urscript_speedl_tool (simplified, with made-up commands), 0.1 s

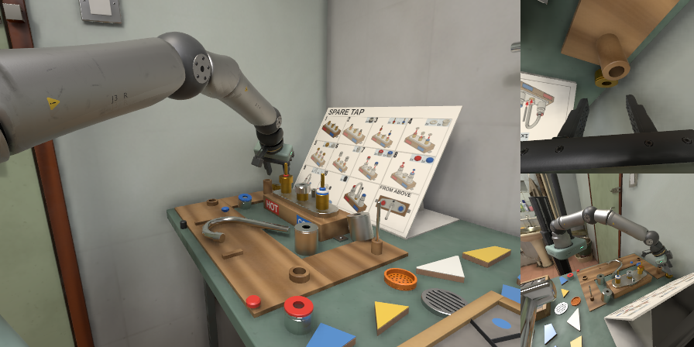R 49 220 935, 14 80 59, -90 -15 42, 51. Base. Camera 285, -1 23 97, 100 4 0

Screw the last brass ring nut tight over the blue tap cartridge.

speedl(in_tool([0.004, 0.000, 0.008, -0.03, -0.04, 0.02]), a=5)
rq_move(137)
set_base([0.000, 0.000, 0.00])
